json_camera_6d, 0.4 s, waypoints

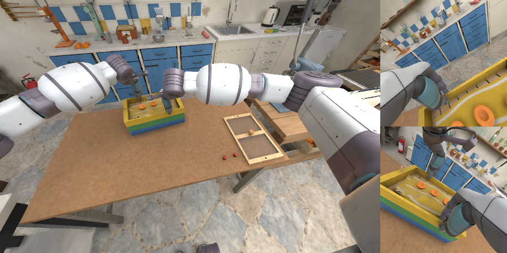R -117 -92 694, -1 64 77, -33 -73 60, 2, tips 21 45 153, 29 68 154, 6 68 155. L -312 -190 777, 1 64 77, 34 72 -61, 2, tips 22 -45 153, 30 -67 155, 5 -68 155. Base. Head -12 50. Camera 600, 0 -64 -77
{"right": {"position": [-0.117, -0.092, 0.694], "rotation": [-0.942, 0.253, -0.219, -0.334, -0.727, 0.599], "gripper": 0.002, "thumb": [0.021, 0.045, 0.153], "index": [0.029, 0.068, 0.154], "middle": [0.006, 0.068, 0.155]}, "left": {"position": [-0.312, -0.190, 0.777], "rotation": [0.942, -0.262, 0.210, 0.335, 0.721, -0.606], "gripper": 0.002, "thumb": [0.022, -0.045, 0.153], "index": [0.030, -0.067, 0.155], "middle": [0.005, -0.068, 0.155]}, "base": [0.000, 0.000, 0.000], "head": [-0.209, 0.873]}

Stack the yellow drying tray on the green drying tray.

{"right": {"position": [-0.117, -0.093, 0.693], "rotation": [-0.943, 0.252, -0.218, -0.333, -0.727, 0.600], "gripper": 0.000, "thumb": [0.024, 0.069, 0.144], "index": [0.029, 0.054, 0.149], "middle": [0.007, 0.060, 0.151]}, "left": {"position": [-0.313, -0.191, 0.777], "rotation": [0.942, -0.260, 0.210, 0.334, 0.720, -0.608], "gripper": 0.000, "thumb": [0.024, -0.069, 0.145], "index": [0.029, -0.050, 0.148], "middle": [0.006, -0.061, 0.151]}, "base": [0.000, 0.000, 0.000], "head": [-0.208, 0.873]}
